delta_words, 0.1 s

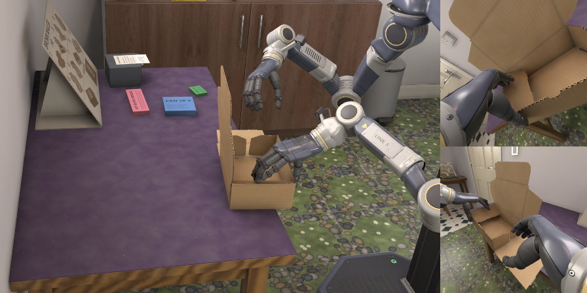R 189 748 1507, 21 79 -58, -79 -21 -58, 60, tips 15 9 124, 21 84 125, 4 84 126, -13 85 121, -28 87 109. L 193 809 1220, -28 95 -12, 94 30 17, 94, tips 15 8 124, 21 -101 126, 4 -101 126, -12 -103 122, -28 -100 105. Base. Camera 876, 3 51 86, 100 -7 0

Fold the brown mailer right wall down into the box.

R right 4 up 1 away 12 tipnear 2 cw 7 tipright 5 close 1t500500500i500500500m500500500r500499500 L right 1 down 10 near 3 tipaway 1 tipright 2 close 2t500500500i500500500m498504500r502510502l500499499 B500500500
